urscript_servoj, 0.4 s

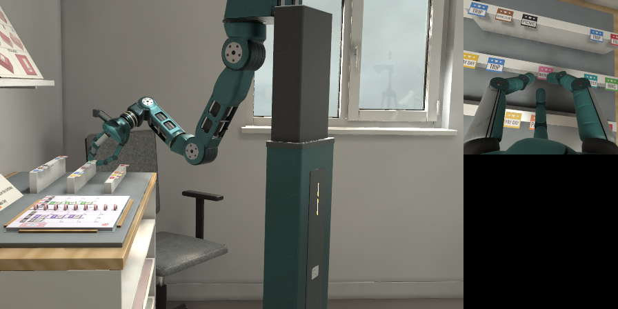R joints 2 22 104 64 -99 84, 566 138 959, 52 38 -77, 35 -91 -22, 25, tips 0 -21 153, 18 10 152, -18 11 153. Torso joints 665. Base. Camera -799 1478 1205, 52 -84 -12, -85 -53 2
servoj([0.0398, 0.3792, 1.8174, 1.1108, -1.7210, 1.4575])
rq_move(212)
set_thumb([0.000, -0.021, 0.153])
set_index([0.018, 0.010, 0.152])
set_middle([-0.018, 0.011, 0.153])
set_torso([0.665])
set_base([0.000, 0.000, 0.0000])

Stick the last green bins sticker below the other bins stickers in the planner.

servoj([0.2193, 0.5237, 1.5243, 1.2254, -1.7328, 1.2040])
rq_move(211)
set_thumb([0.000, -0.020, 0.153])
set_middle([-0.018, 0.010, 0.153])
